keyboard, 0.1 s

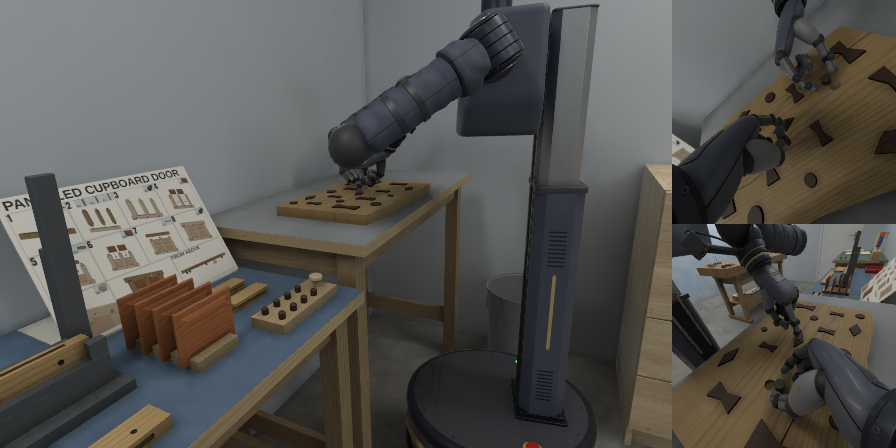R 97 246 1382, 61 77 -22, -32 -1 -95, 18, tips 15 24 124, 15 70 125, 7 43 74, -10 40 66, -21 40 59. L 103 249 1225, 6 100 -3, 83 -7 -55, 0, tips 33 -78 95, 29 -111 121, 5 -40 64, -10 -37 59, -22 -37 54. Base. Camera 1133, -1 27 96, 100 5 0

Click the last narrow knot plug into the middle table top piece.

R> x1 L> r5 w1
